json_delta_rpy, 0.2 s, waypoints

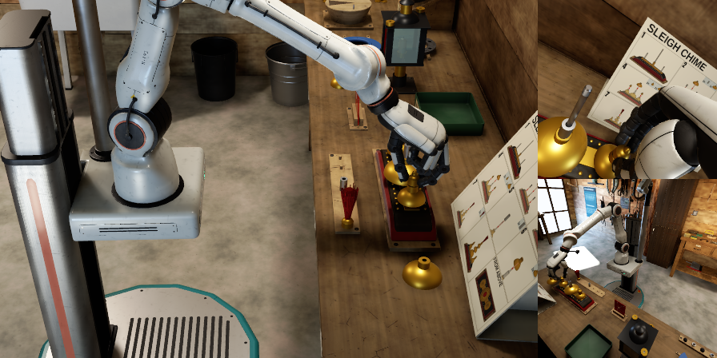R 661 -125 133, 0 3 -100, 97 -24 -1, 17, tips 21 46 176, 33 84 178, 9 84 177, -14 61 79, -31 59 72. Base. Camera 325 -1452 1040, 1 82 -57, 100 -2 -1

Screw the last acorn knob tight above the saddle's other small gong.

{"arm": {"position": {"x": 0.1, "y": -0.3, "z": 0.0}, "rotation": {"roll": 0.0, "pitch": 0.0, "yaw": -9.4}, "grip": 0.02, "thumb": {"thumb_x": 1.2, "thumb_y": 16.9, "thumb_z": -5.2}, "index": {"index_x": -1.9, "index_y": -9.7, "index_z": -3.1}, "middle": {"middle_x": -0.3, "middle_y": -6.4, "middle_z": -2.7}, "ring": {"ring_x": -0.6, "ring_y": -0.2, "ring_z": 0.3}, "little": {"little_x": 0.8, "little_y": -0.4, "little_z": 0.5}}, "base": {"forward": -0.4, "left": 0.2, "turn_left": 0.0}}
